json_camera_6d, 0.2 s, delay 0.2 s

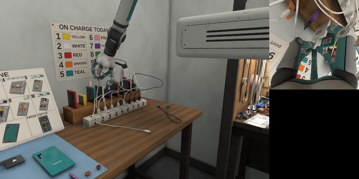R -188 -63 960, -42 76 50, -72 6 -69, 13, tips 0 -13 142, 64 -21 147, 7 10 142, -10 14 146, -15 -5 147. Base. Camera 354, -1 -97 -23
{"arm": {"position": [-0.188, -0.063, 0.960], "rotation": [0.557, 0.646, -0.522, -0.717, 0.057, -0.694], "gripper": 0.013, "thumb": [0.000, -0.013, 0.142], "index": [0.064, -0.021, 0.147], "middle": [0.007, 0.010, 0.142], "ring": [-0.010, 0.014, 0.146], "little": [-0.015, -0.005, 0.147]}, "base": [0.000, 0.000, 0.000]}

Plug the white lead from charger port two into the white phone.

{"arm": {"position": [-0.188, -0.064, 0.960], "rotation": [0.557, 0.646, -0.522, -0.717, 0.057, -0.695], "gripper": 0.039, "thumb": [0.000, -0.037, 0.146], "index": [0.064, -0.021, 0.146], "middle": [0.016, 0.021, 0.145], "ring": [-0.012, 0.017, 0.146], "little": [-0.020, -0.006, 0.147]}, "base": [0.000, 0.000, 0.000]}
